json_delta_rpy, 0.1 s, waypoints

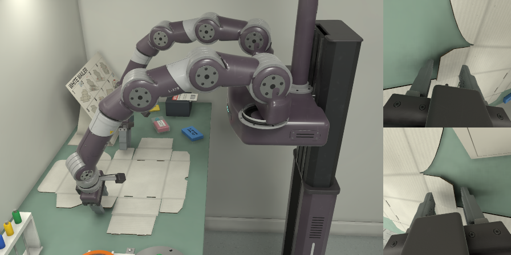R 544 -157 877, 0 42 -91, 0 -91 -42, 50. L 544 177 878, 0 -43 -91, 0 -91 43, 50. Base. Camera 178 1079 1650, 7 -87 -48, -100 -7 -2

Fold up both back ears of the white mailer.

{"right": {"position": {"x": -0.7, "y": -0.2, "z": -0.2}, "rotation": {"roll": -0.1, "pitch": -0.1, "yaw": 0.0}}, "left": {"position": {"x": -0.4, "y": 1.0, "z": -0.8}, "rotation": {"roll": 0.7, "pitch": 0.3, "yaw": 0.0}}, "base": {"forward": 0.8, "left": 0.3, "turn_left": 0.0}}
